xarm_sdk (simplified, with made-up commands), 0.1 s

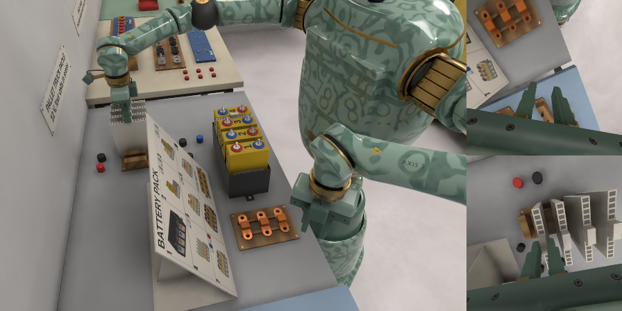R 635 -301 167, 1 0 -100, -18 -98 0, 12. L 364 301 215, 1 0 -100, -65 76 0, 26. Base. Camera 675 588 772, -30 -67 -68, -91 40 1
right.set_servo_cartesian([635.0, -301.3, 167.4, 179.9, -0.6, -10.5])
right.set_gripper_position(90)
left.set_servo_cartesian([363.9, 301.3, 215.0, -179.8, 0.4, -139.8])
left.set_gripper_position(202)
base.move(0.0, 0.0, 0.0)

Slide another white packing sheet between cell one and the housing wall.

right.set_servo_cartesian([635.5, -301.2, 167.8, 179.9, -0.5, -10.5])
right.set_gripper_position(67)
